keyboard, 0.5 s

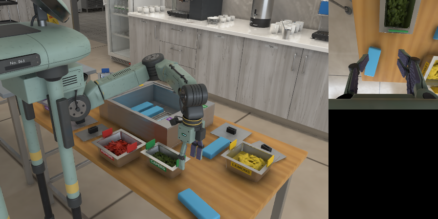R 99 612 847, 0 100 1, 64 0 77, 75. Base. Camera 750, 1 44 90, 100 -2 0

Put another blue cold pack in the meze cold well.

> d23 f44 s82 e13
